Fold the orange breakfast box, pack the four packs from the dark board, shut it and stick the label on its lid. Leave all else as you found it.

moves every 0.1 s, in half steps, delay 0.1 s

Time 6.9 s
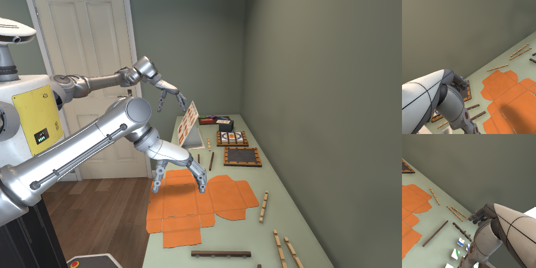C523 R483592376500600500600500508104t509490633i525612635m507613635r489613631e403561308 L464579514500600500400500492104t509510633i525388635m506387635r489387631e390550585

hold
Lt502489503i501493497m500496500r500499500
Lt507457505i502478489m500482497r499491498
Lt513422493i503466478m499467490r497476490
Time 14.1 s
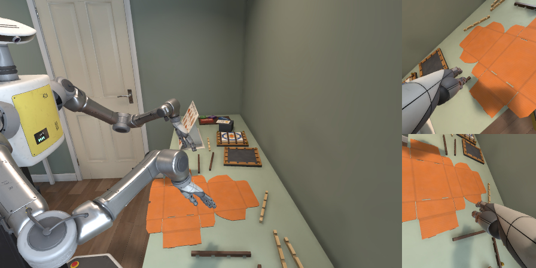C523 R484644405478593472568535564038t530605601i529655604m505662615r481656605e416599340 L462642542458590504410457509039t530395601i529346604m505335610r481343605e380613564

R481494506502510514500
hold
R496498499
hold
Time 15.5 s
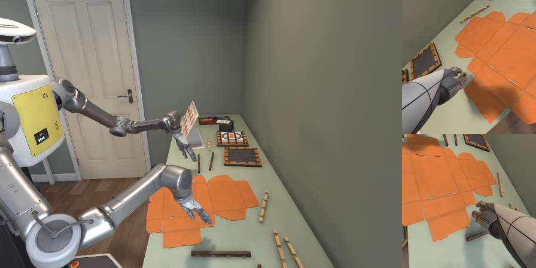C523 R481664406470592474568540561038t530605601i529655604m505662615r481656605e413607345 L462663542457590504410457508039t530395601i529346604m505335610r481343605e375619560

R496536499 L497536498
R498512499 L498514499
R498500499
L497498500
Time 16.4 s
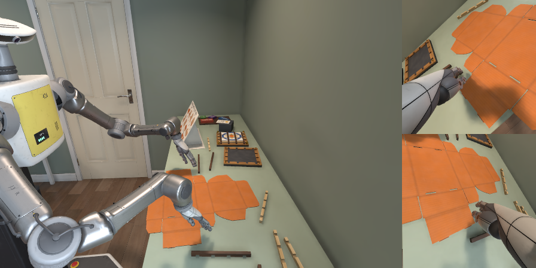C523 R481669405470592474569540561038t530605601i529655604m505662615r481656605e412609346 L462668542458591504410458508039t530395601i529346604m505335610r481343605e374620559

hold
L496498499
hold
R498502499 L497502498
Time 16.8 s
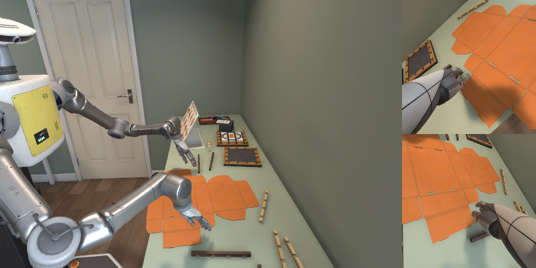C523 R481669406470592474569540561038t530605601i529655604m505662615r481656605e412609345 L461668542458591504410458508039t530395601i529346604m505335610r481343605e374620559

R496520499 L497518498
R493538500 L493536495
R492546501 L491546496
R489542502 L489544495
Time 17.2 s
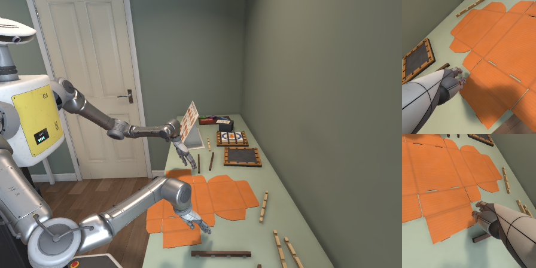C523 R480675406470592474568540561038t530605601i529655604m505662615r481656605e411612347 L461674541458591504410458508039t530395601i529346604m505335610r481343605e373622558

R487528501 L485530497
R482514497 L482514497
R473508496m500503496 L480504498
R465504495m502502496 L478500497m500501502
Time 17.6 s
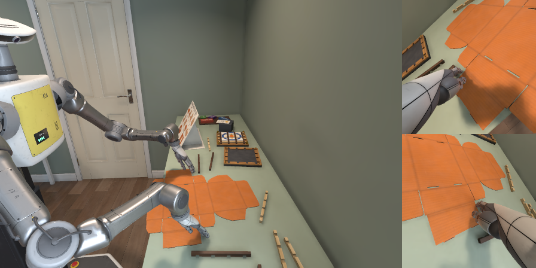C523 R477679406471592474569539561039t530605601i529655604m503665611r481656605e408614346 L458679541458591504410458508039t530395601i529346604m505334609r481343605e370624558

R456502493499504502500 L482498497500504500500m500501502
R446502493500508503500m503501497 L488498499500508500500m500501502
R436502494500512503500 L490500500499512502500
R430500495498512503500m502501497 L488498499499514502500
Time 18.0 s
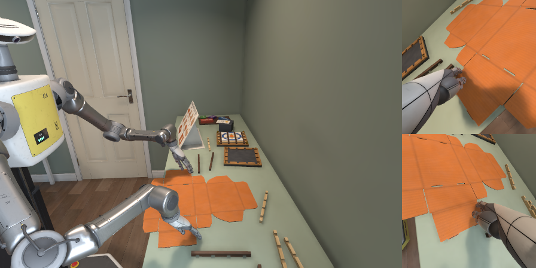C523 R467680405470593477572538558039t530605601i529655604m505666610r481656605e401617341 L455679541459591506410458513040t530395601i529346604m504333609r481343605e367624559

R427500495498512503500m502501497 L488498499500514500500m501500500
R426500497498512503500m501501496 L490498497500512500500
R426500497498512503500m501501495 L491498499500512500500
R426500497499512504500m501500496 L491498499500514500500m501501501
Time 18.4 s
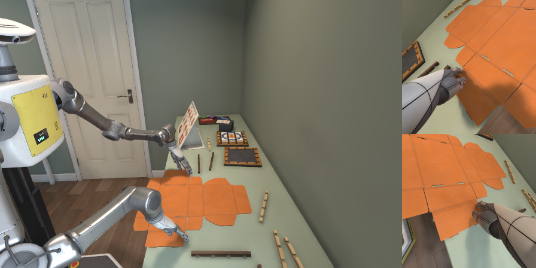C523 R453680404468592478577539551040t530605601i529655604m505667607r481656605e391621336 L453679541460591510411459521040t530395601i529346604m504333609r481343605e366623561

R428500498500514503500m501499499 L491500499502514501500
R432500499499514502500m500500498e460512484 L491498496499512502500
R441500500499510502500m499500500 L492498494499510502500m501502502
R456498500499506502500m499500501 L493498495500508500500
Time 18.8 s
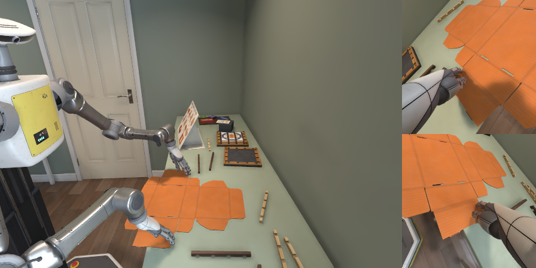C523 R441680404466592481581539544040t530605601i529655604m506667604r481656605e383623333 L452679540460591513414458528040t530395601i529346604m504333609r481343605e366623562

R476498500m500499502 Lm501502502
Rm500499503 Lm501502502
Rm500499503
Rm500498504
R500498500
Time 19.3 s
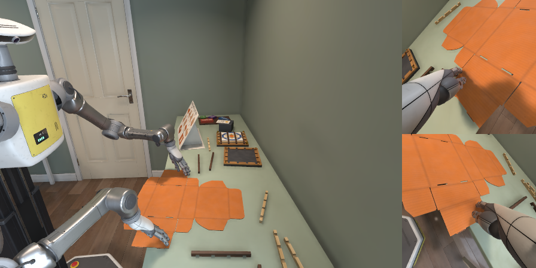C523 R436679405466592482582539542041t530605601i529655604m505668606r481656605e380624332 L452678540461591514414458530039t530395601i529346604m505335610r481343605e365623562

R506486502499496502500m500498504
R514478505499492502500
R528480502m500498504
R537492499m500499502
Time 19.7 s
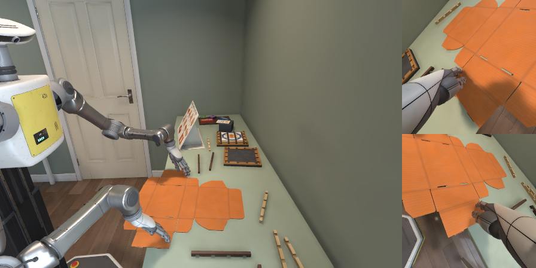C523 R439676405466592480580540545040t530605601i529655604m505666610r481656605e383623333 L452679540461591514414458530039t530395601i529346604m505335611r481343605e365623562

R538502498502498501500m500499501
R531508498m500502498
R515514496m500502497
R498518499m500503496
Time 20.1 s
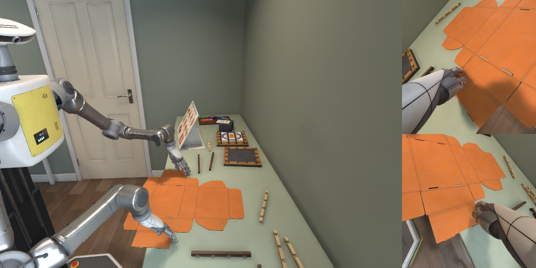C523 R446678405465592480579540546039t530605601i529655604m505665611r481656605e387622334 L452679540461591514414458530039t530395601i529346604m505335611r481343605e365623562

R484514501 Lm500500501
R474508502m500501499
R467506501499504502500m501501499
R463502501499506502500m502500500
